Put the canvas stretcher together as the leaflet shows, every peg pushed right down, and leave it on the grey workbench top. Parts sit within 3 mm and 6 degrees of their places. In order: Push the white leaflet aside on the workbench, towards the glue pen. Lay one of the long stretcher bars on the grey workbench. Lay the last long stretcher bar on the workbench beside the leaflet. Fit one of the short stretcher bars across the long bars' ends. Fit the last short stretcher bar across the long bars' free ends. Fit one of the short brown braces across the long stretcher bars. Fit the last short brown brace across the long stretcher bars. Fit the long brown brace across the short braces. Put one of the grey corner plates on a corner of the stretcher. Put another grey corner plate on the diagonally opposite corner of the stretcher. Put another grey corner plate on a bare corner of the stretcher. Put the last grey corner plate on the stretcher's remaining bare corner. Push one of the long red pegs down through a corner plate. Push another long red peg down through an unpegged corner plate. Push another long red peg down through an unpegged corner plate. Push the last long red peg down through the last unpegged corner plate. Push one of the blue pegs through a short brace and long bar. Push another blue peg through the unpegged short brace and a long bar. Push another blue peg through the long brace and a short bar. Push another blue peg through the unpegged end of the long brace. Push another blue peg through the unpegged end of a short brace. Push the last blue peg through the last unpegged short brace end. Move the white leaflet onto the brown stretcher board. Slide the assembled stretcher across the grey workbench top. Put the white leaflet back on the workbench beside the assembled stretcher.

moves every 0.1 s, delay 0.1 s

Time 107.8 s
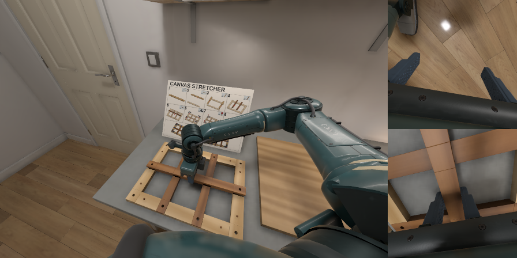C539 R499623319500600498531502595029e572552323 L413739191500600500406500465110e415609183 E480539

R500498501499500500500
R500499500
hold
hold
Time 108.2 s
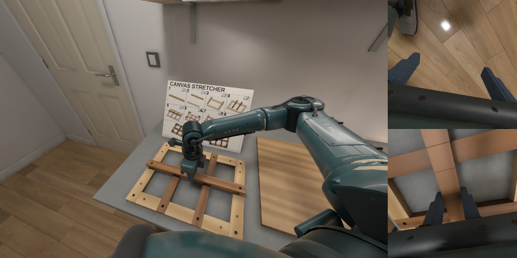C539 R499622319500600496531504595029e573551323 L413739191500600500406500465110e415609184 E480539

hold
R499502500502500500500
R499503500504500499500
R500505500503500499500
R500505500502500499500
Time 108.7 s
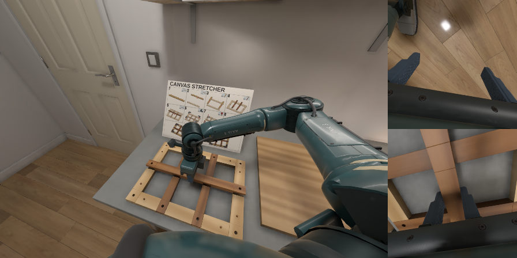C539 R499623319500600499531501595029e572552323 L413739191500600500406500465110e415609184 E480539

R500505500504500499500
R500506501507500498500
R500507501505500498500
R501508501
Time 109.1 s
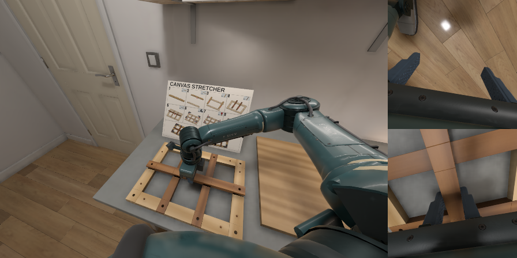C539 R499624319503600506531493595029e570552324 L413739191500600500406500465110e415609184 E480539

R500504500
R500501498
R500500498499500500500
R501501499498500501500
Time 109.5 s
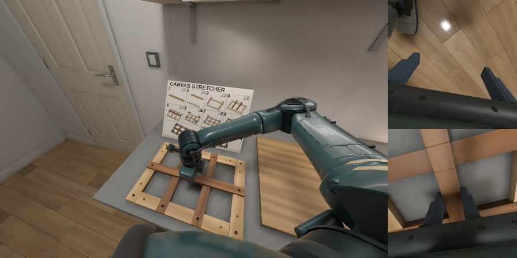C539 R499626319503600507531492595029e569553323 L413739191500600500406500465110e415609184 E480539

R500501500498500501500
R499501501498500501500
R499502501498500501500
R500503500497500501500
